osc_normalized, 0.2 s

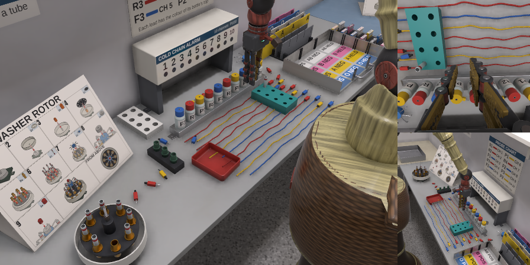R 434 -411 141, 0 0 -100, 36 93 0, 24. Base. Camera 175 729 871, 29 -70 -65, -93 -38 0

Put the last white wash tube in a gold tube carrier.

[-0.083, -0.320, -0.042, -0.001, 0.009, 0.000, 0.63, 0.000, 0.000, 0.000]
